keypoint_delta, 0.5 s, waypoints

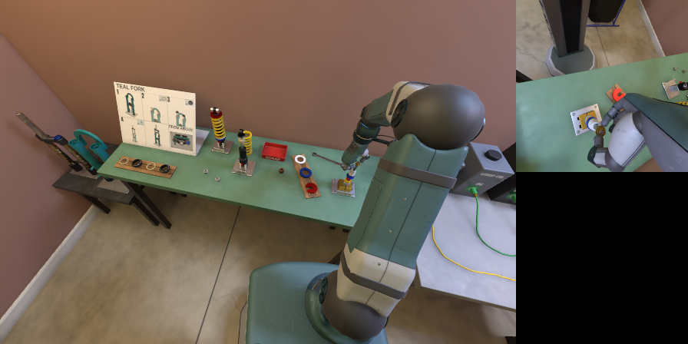R 391 628 508, 58 80 18, -76 60 -23, 10, tips 17 29 107, 18 65 108, 6 44 74. Base. Camera 798, 0 80 60, 100 0 0

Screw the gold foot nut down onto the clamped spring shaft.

R524500464434502585456497566t500500500i500499500m500499499
